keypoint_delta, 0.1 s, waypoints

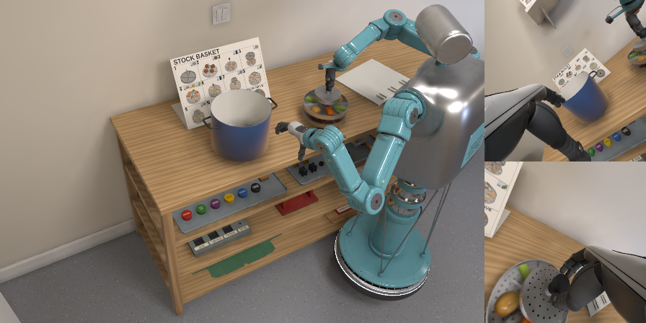R 409 1112 1609, 0 100 0, 4 0 100, 42, tips 15 18 124, 24 75 125, 6 75 126. L 197 1035 1135, -20 94 28, 56 34 -76, 96, tips 15 12 123, 21 -106 124, 4 -106 125. Base. Camera 2128, 2 70 71, 100 -3 0

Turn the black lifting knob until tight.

R500500500553500517449500483t500500500i501500500m500499500 L500500501500499499500500499 B500500500
